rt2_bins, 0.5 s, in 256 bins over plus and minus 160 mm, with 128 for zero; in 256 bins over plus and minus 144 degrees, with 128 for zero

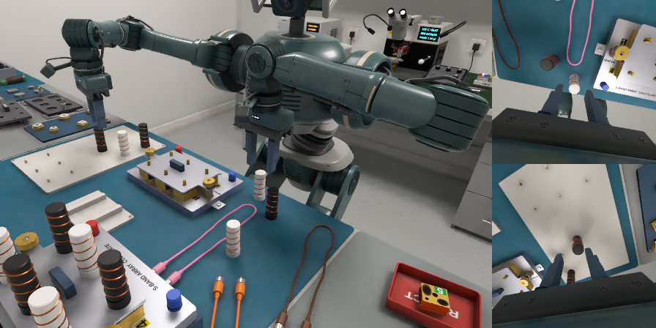R 450 -301 96, 0 0 -100, -20 -98 0, 42. L 331 136 91, 0 0 -100, 0 -100 0, 42. Base. Camera 822 506 430, -67 -56 -49, -65 76 3

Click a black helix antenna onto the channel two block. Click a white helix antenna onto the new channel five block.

0 129 122 128 128 128 137 159 128 128 128 128 128 128 159 128 128 128
